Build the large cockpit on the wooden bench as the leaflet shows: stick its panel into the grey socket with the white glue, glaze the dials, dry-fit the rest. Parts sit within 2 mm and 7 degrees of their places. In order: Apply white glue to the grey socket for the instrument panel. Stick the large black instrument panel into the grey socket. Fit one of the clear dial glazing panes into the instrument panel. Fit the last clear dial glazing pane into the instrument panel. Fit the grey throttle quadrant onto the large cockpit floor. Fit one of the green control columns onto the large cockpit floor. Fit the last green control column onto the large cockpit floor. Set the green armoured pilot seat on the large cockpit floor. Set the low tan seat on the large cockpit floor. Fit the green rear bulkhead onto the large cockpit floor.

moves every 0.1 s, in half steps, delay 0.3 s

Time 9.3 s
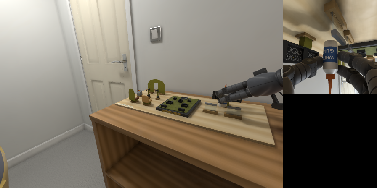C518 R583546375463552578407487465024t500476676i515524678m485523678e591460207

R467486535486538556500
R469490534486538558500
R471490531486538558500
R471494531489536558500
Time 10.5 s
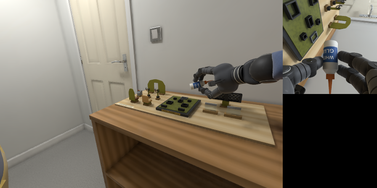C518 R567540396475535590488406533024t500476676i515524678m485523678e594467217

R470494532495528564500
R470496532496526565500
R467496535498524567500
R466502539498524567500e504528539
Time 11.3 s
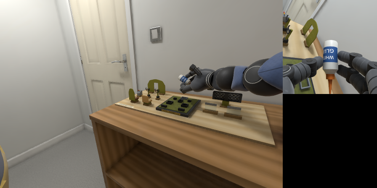C518 R556540411484522596579445526024t500476676i515524678m485523678e595477230

R486530512502504513500
R493512504502502504500
hold
hold
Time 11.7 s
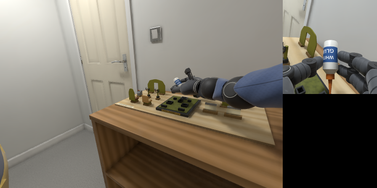C518 R550547419487517598595474518024t500476676i515524678m485523678e595488241

R499498499
hold
hold
R499498499i500494498
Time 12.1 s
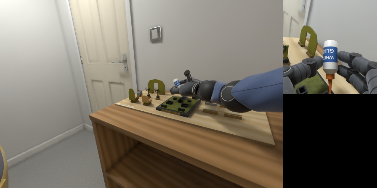C518 R550548419487517598595474517024t500476676i515524678m485523678e595488241

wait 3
R496500499e502494504
R496504499e502496504
R497508500e500504503
R497514500
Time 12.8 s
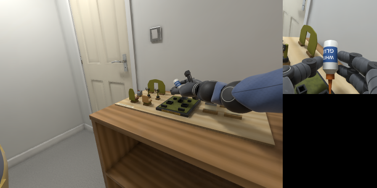C518 R550548418487517598595474517024t500476676i515524678m485523678e595488241

R497514500
R496510499
R496506499
R497504500
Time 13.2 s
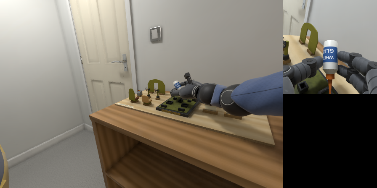C518 R550551418487517598595474517024t500476676i515524678m485523678e595489242

hold
hold
R499498499
hold
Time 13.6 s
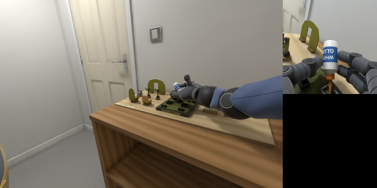C518 R550553418487517598595474517024t500476676i515524678m485523678e595490243

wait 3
R497496500
hold
R494496500
hold
R497496500
hold
R499494499
R497486500
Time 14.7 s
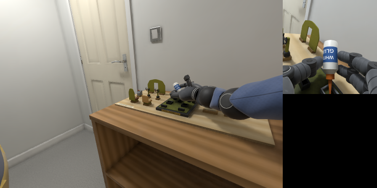C518 R550553418487517598595474517024t500476676i515524678m485523678e595490243

R499474499500500497500
R501462496498498490500
R505454489499494480500
R516456477500488462500e505456466
R526464467501484446500e504448457
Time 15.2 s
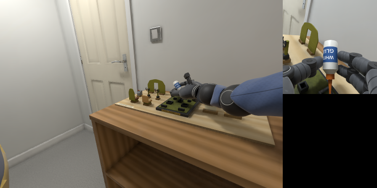C518 R550549418487518598594471518024t500476676i515524678m485523678e595488241

R530474462502480439500
R527486462502478436500
R527494465502476436500
R524494468504476438500
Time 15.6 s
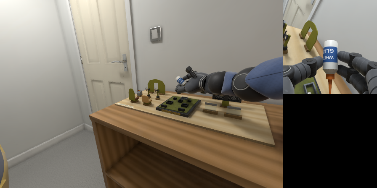C518 R555541412484522596576441526024t500476676i515524678m485523678e596478233

R525496471505474439500e498474473
R522500471505474439500e498474476
R522500471505474439500e498472479
R520500472505472439500e498476479
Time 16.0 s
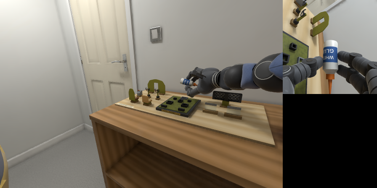C518 R560541405480528594542416534024t500476676i515524678m485523678e595474227

R522500474507470440500
R522500474508470442500
R520498472508470442500
R519498474508470442500
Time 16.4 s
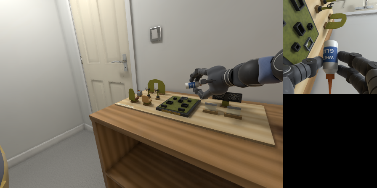C518 R565542399475534591494406534024t500476676i515524678m485523678e595468222

R520500472509468443500
R523500472509466443500e497480489
R523502472511464444500e500480489
R520500472512464446500e498480490
